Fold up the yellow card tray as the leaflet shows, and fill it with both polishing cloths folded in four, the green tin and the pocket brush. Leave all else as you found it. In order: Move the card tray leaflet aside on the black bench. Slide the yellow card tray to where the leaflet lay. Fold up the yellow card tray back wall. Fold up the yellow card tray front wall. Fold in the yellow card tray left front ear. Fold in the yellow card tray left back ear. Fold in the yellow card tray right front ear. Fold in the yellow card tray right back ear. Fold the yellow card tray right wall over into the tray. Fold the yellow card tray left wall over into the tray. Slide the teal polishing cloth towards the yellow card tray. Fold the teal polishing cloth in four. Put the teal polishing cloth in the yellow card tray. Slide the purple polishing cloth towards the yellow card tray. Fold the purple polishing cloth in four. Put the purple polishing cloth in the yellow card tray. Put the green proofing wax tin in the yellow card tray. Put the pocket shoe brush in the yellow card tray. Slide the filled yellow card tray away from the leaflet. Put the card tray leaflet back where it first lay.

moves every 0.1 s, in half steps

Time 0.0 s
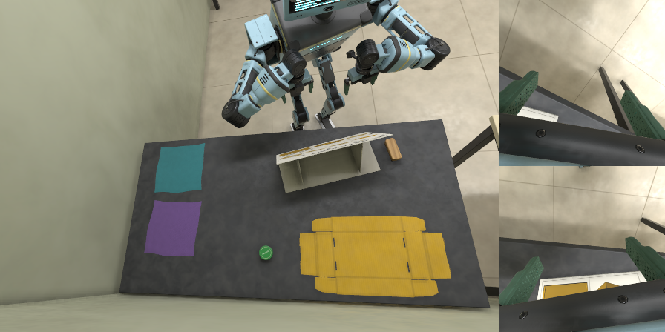C565 R501762436499600500596501527110e436742413 L569776445500600500596500527110e637753456

hold
E509500
E532500
E565500
E599500
E624501
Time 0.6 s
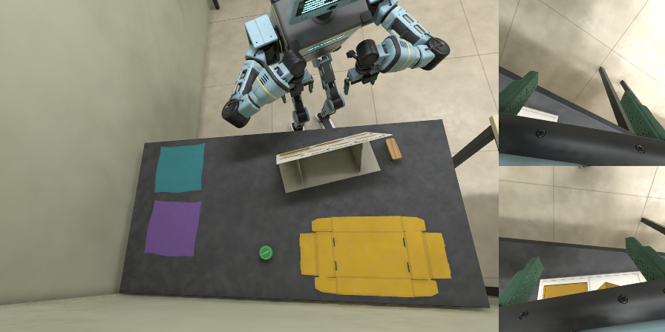C565 R501762436499600500596501527110e436742413 L569776445500600500596500527110e637753456

E637501
E634501
E618500
E588500
E552500
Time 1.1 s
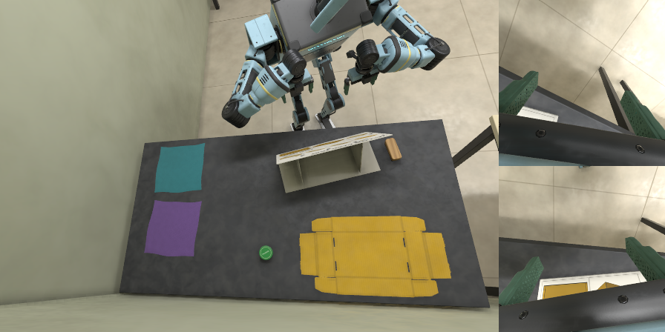C565 R501762436499600500596501527110e436742413 L569776445500600500596500527110e637753456

hold
hold
hold
hold
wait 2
E498500
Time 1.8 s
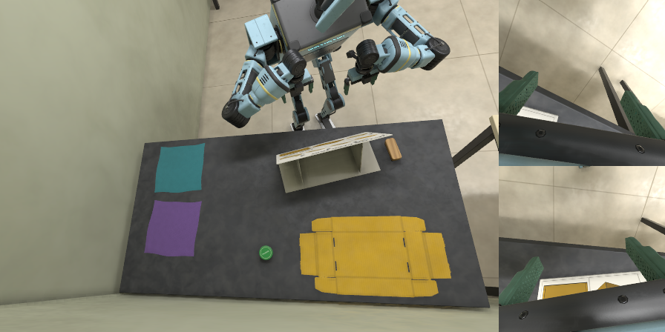C565 R501762436499600500596501527110e436742413 L569776445500600500596500527110e637753456

E486500
E465500
E437500
E407500
E381500
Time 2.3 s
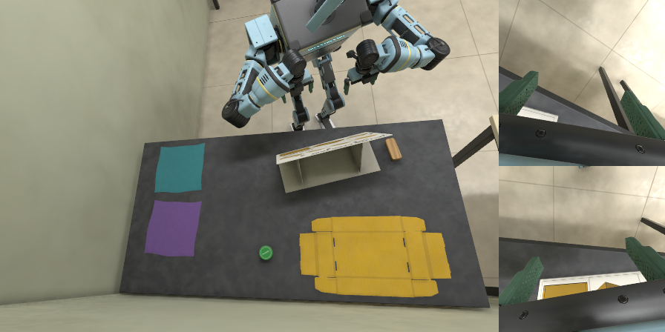C565 R501762436499600500596501527110e436742413 L569776445500600500596500527110e637753456

E359500
E343500
E334500
E331500
E334500
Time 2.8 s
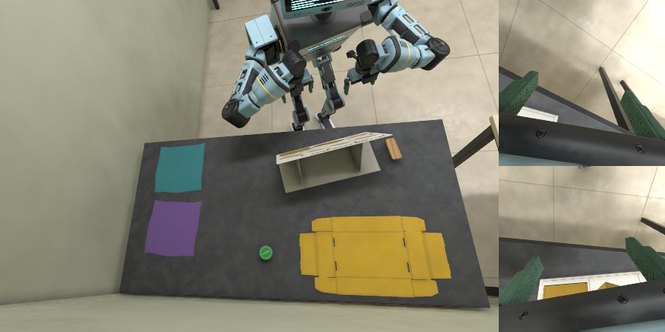C565 R501762436499600500596501527110e436742413 L569776445500600500596500527110e637753456

E343500
E360500
E381500
E408500
E438500
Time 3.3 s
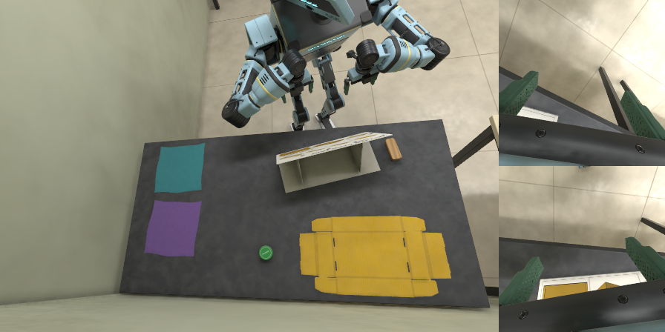C565 R501762436499600500596501527110e436742413 L569776445500600500596500527110e637753456

hold
hold
hold
hold
hold
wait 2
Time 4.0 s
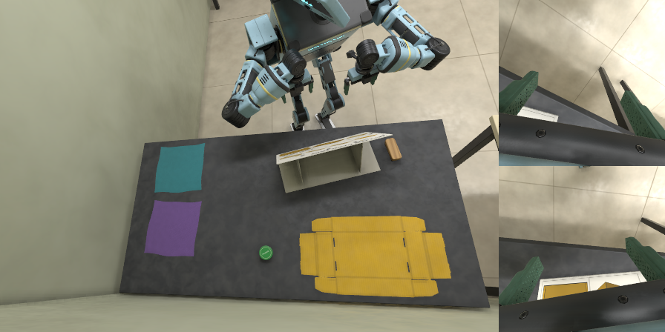C565 R501762436499600500596501527110e436742413 L569776445500600500596500527110e637753456

L500492500502494501500e503488500
L500482500506486502495e508476499
L500472500510478503500e511462499
L500466500512472505493e514452501
L502462501513470506500e515448504
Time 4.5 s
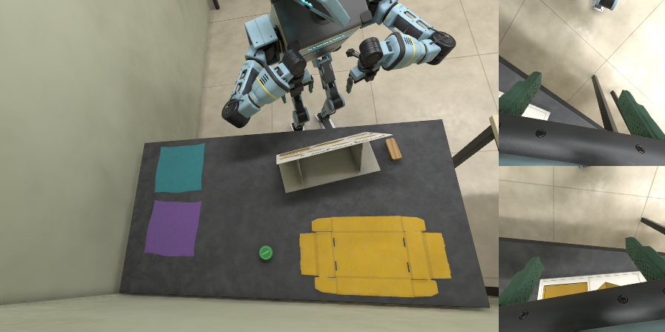C565 R501762436499600500596501527110e436742413 L569769445497600507590500543102e639746456

L502460501513470506497e519446508
L501462498513470506500e519446511
L500462497513470506497e518450512
L498462499513470506500e517452514
L500460500513470506497e514456514
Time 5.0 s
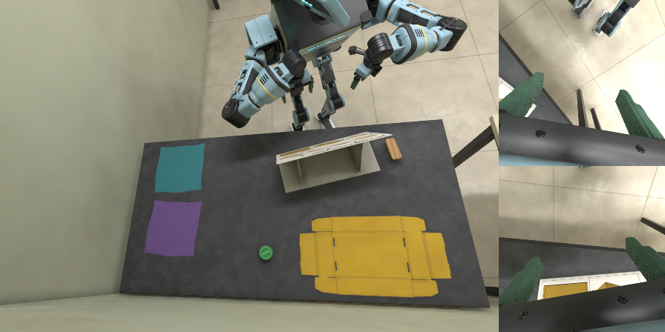C565 R501762436499600500596501527110e436742413 L569759445488598517574497567093e644731458

L501462498512470505500e513468513
L501462496512470505496e506478508
L501464493513470506500e505484507
L499464492513470506500e508484506
L500466490513470506500
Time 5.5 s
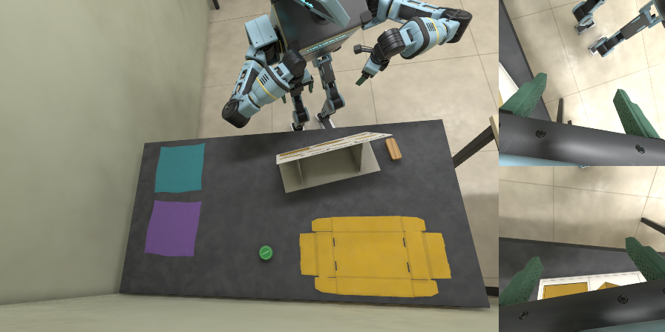C565 R501762436499600500596501527110e436742413 L569749443478595524553491584089e646725461

L501468486513470506494
L503468481513470506500
L503470481513470506497
L502472478513470506500
L503474474512470505497
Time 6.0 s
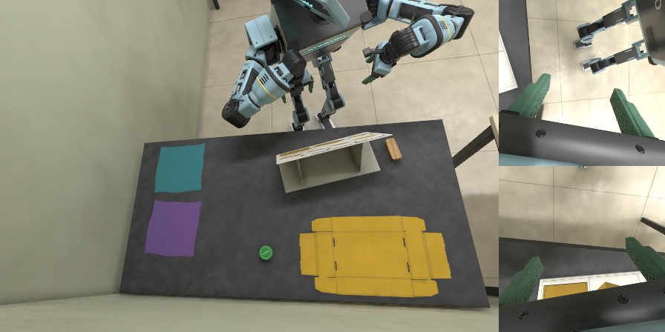C565 R501762436499600500596501527110e436742413 L569741438466590528528482594077e647722462

L504474470512470505500
L504476467513470506497
L504478464513470506500
L505480460512470505497
L505480460512470505500
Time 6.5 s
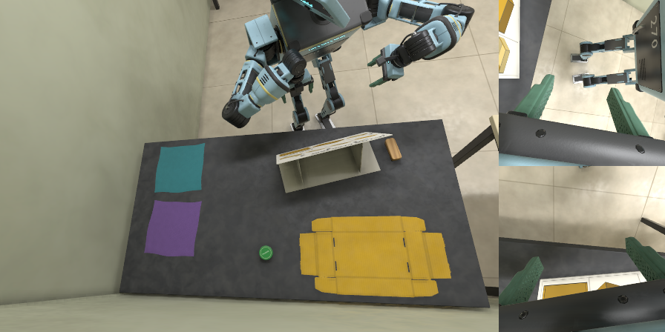C565 R501762436499600500596501527110e436742413 L571735428454585526502471596071e646721462

L505480460513468506497
L506480458513468506500
L507480457512470505497e494488498
L506480458512470505500e493486496
L506480458513470506496e493488496
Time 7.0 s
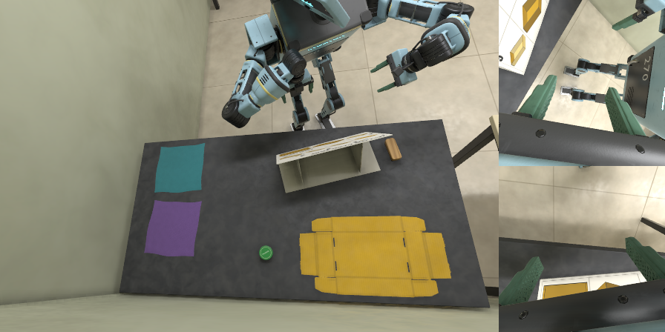C565 R501762436499600500596501527110e436742413 L572729417443579522476459588061e645718462

L506480458513470506500
L506480458512470505500
L505486465509476505500
L503488474507482504500
hold
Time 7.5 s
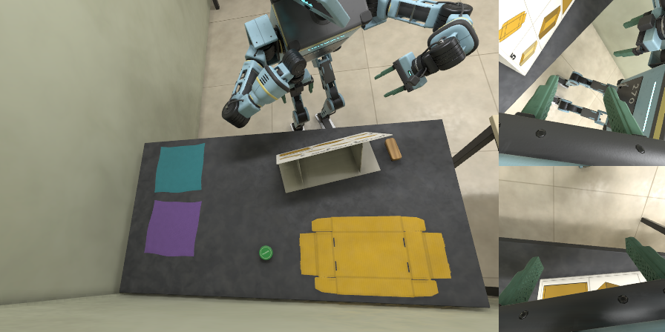C565 R501762436499600500596501527110e436742413 L573725408436575516460450577061e642716460

L500498497500498500503
L500500500
hold
L500500500500500500496
hold
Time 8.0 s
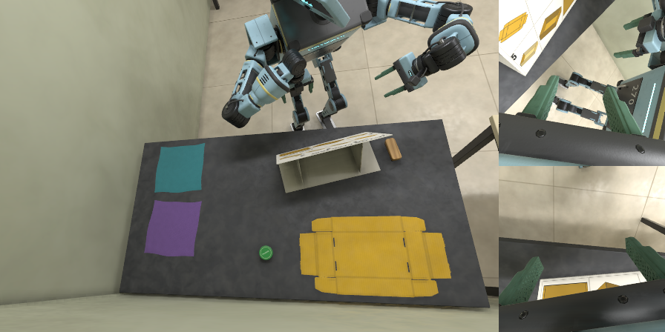C565 R501762436499600500596501527110e436742413 L573725408436575515460450577060e642716460

hold
B501500499
B508500492
B521499479
B536497464
B548496452
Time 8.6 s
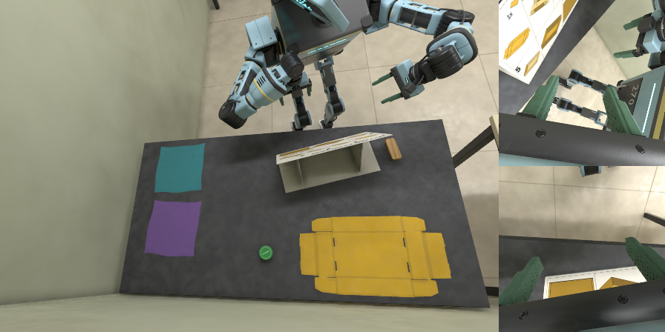C565 R498761430499600499598501521110e432742410 L568724398437575519464450579060e640716446

B556495444
B559494440
B558494441
B552495448
B543497457
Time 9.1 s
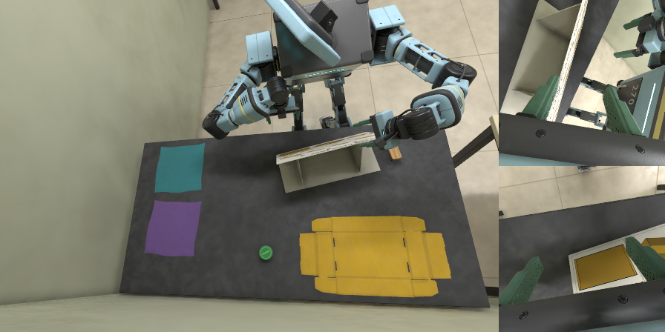C565 R482762407499600500600501500110e414742403 L544725360442575532482450585060e625716393

B529498470
B514499485
hold
hold
hold
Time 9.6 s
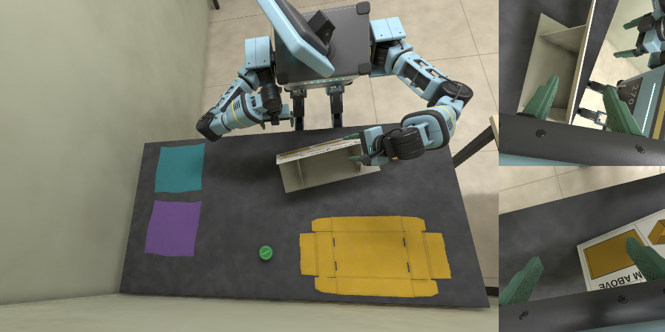C565 R477762402499600500600501495110e408742401 L537725352444575535487450586060e619716380

hold
hold
hold
hold
E504500
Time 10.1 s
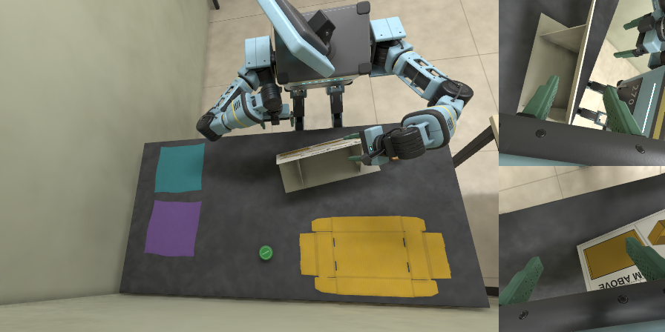C565 R477762402499600500600501495110e409742401 L537725352444575535487450586060e619716380

E521502
E549506
E582511
E612515
E635518
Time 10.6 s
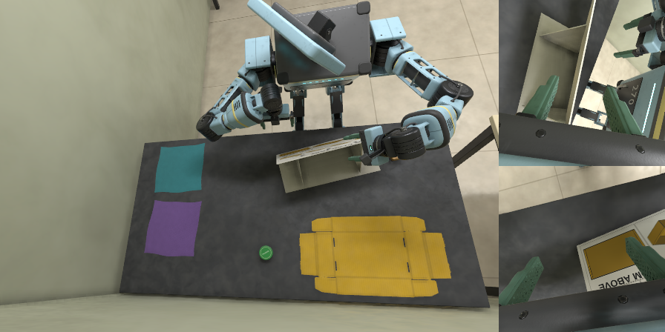C565 R477762402499600500600501495110e408742401 L537725352444575535487450586060e619716380

E645519
E644519
E630517
E605513
E571509
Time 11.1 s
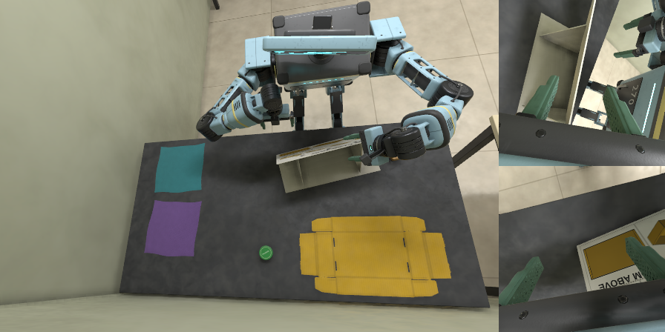C565 R477762402499600500600501495110e408742401 L537725352444575535487450586060e619716380

hold
hold
hold
hold
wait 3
L494508504500500500497
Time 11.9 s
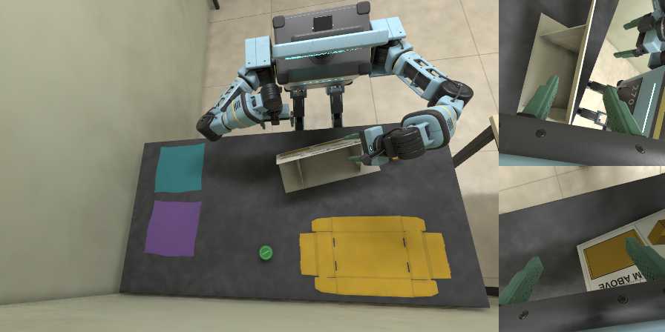C565 R477762402499600500600501495110e408742401 L537725352444575535487450586060e619716380

L486516509500500500490
L481524511500500500494
L475530513500500500497
L471536518
L471536518500500500492
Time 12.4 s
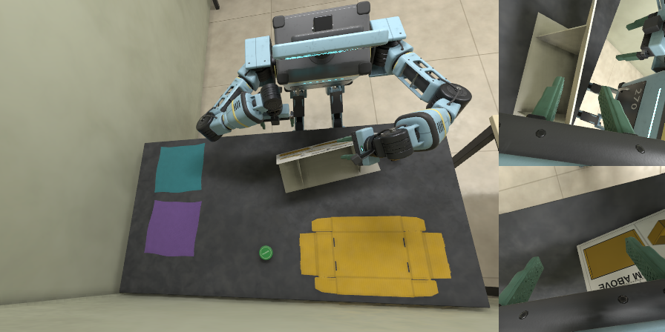C565 R477762402499600500600501495110e408742401 L531732356444575535487450586047e619720379

L473534517
L471534518500500500495
L471534518
L473534515
L479528513
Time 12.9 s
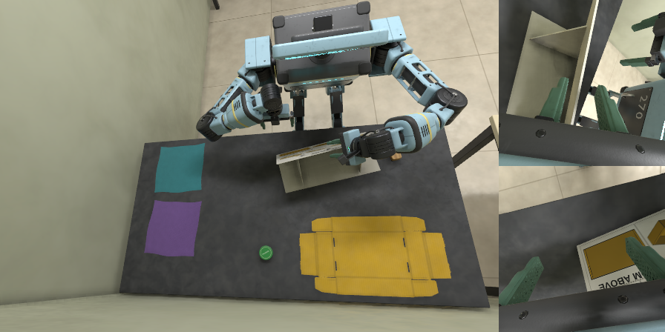C565 R477762402499600500600501495110e408742401 L524740360444575535487450586037e617724378

L484520509
L492510504
L498502502500500500503
L500500500
L500500500500500502494
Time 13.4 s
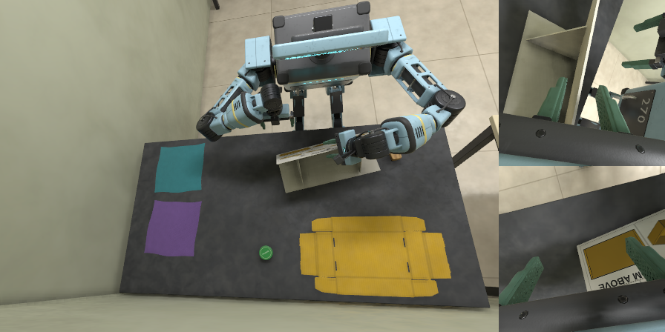C565 R477762402499600500600501495110e408742401 L521744362444575535487450586040e617725377

hold
hold
hold
L500500498500500498492
L500502496
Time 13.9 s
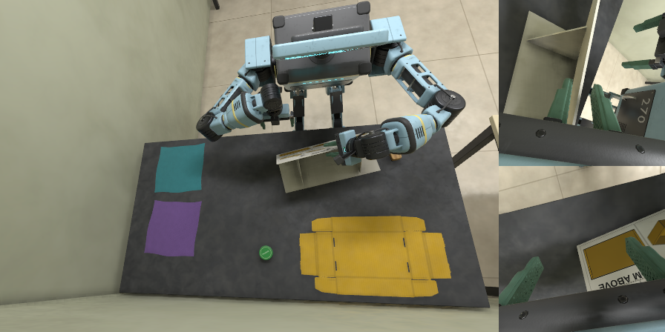C565 R477762402499600500600501495110e408742401 L521744361444575535487450586026e617726377

L500502496500500500492
hold
L502500500500500500492
hold
L500500500500500500497
